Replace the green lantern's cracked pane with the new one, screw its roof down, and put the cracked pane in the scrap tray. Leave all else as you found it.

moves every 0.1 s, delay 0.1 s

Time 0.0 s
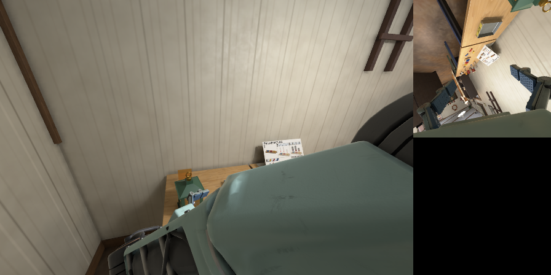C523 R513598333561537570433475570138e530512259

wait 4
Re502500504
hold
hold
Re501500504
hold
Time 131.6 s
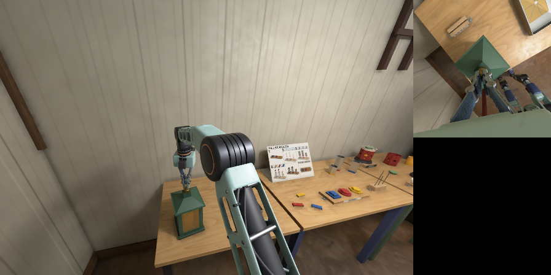C523 R474626393500600500599500489005e510539314

R500500496499555500500
R500500497499556500500
R499500497499556500500
R499500497500556500500
R499500497500555500500
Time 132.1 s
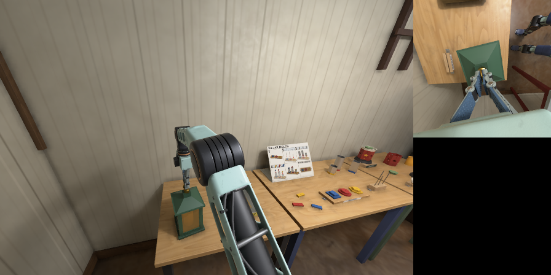C523 R475626393500600500540500408005e504539312

R499500498499555500500
R499500498499555500500
R499500498500556500500
R499501499500556500500
R499501499500552500540
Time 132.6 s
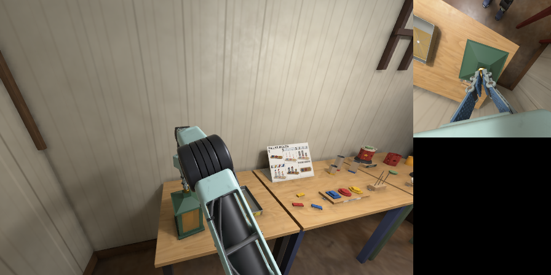C523 R475626393500600500442500419005e498539310

R499501499500531499540
R499500500500505499540
R500499501500477500533
R501500500500456500500
R501500500500447500500
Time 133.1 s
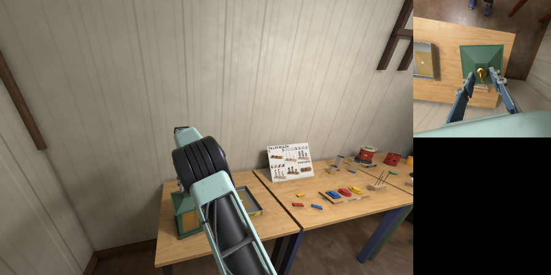C523 R474626393501600500424500435047e496540309

R500500500500445500500
R500500501500445500500
R500500500499446500500
R500499500499446500500
R500500500500445500500
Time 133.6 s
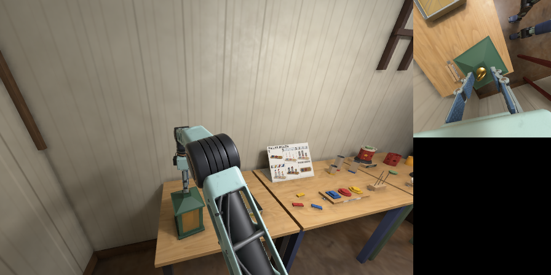C523 R474626393501600499518499402048e502539312

R500500500500445501500
R500500500500446501500
R501500500500446500500
R500500500500446500500
R500500500500445500500
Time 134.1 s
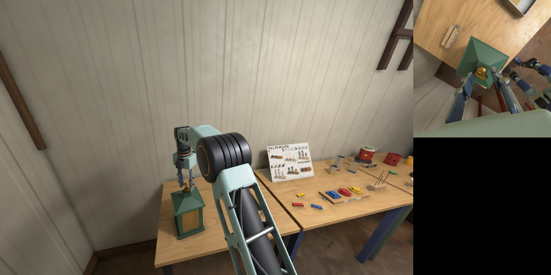C523 R474626393500600500590499456048e508538314

R500500500500445500500
R500500500500446500500
R500500500500445500500
R500500500500446500500
R500500500500445500500
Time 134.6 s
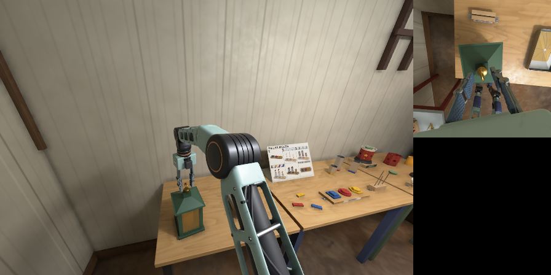C523 R474626393500600500577500564048e513539316

R500500500500446500500
R500500500500446500500
R500500500500446500500
R500500500500446500500
R500500500500445500500
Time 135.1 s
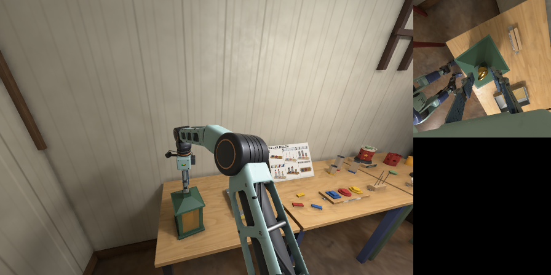C523 R474626393500600500484500599048e518540319

R500500500500445500500
R500500500500445500500
R500500500500446500500
R501500500500446500500
R500500500500450500500
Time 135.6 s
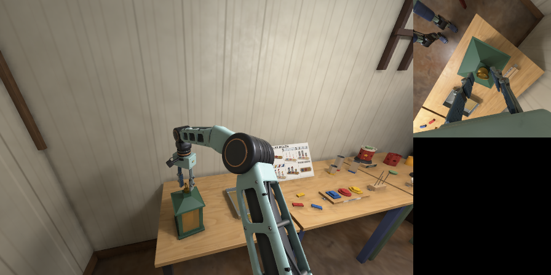C523 R474626393501600500407501536048e523542322

R500500500500468500500
hold
hold
R500500500500500500460
R500500500500500500460
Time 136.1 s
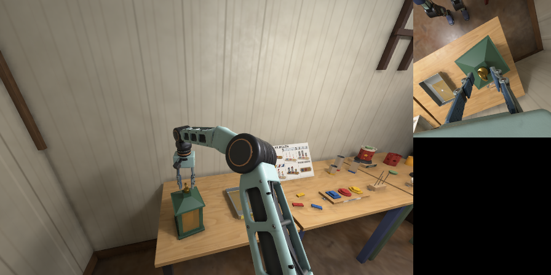C523 R474626393501600500400501498048e526543323

R500500500500500500460
R500500500500500500465
hold
hold
hold
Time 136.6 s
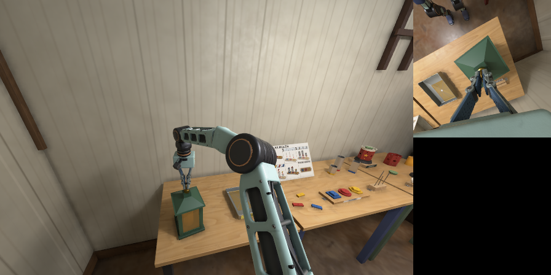C523 R474626393500600500400500498005e526543323

hold
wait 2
R501500500500523500500
R501500500500547500500e495496497
R501500500500556500500
R502500500500556500500
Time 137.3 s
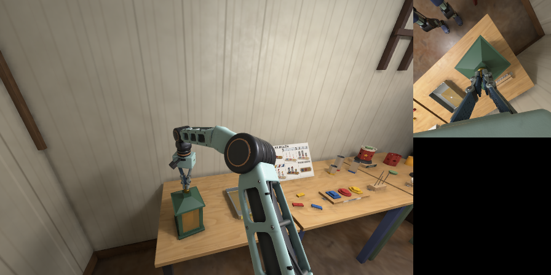C523 R474626393500600500405500531005e525543323

R502500500500555499500
R502500500499556499500
R502500500499556500500
R503500499500557500500
R503500499500556499500
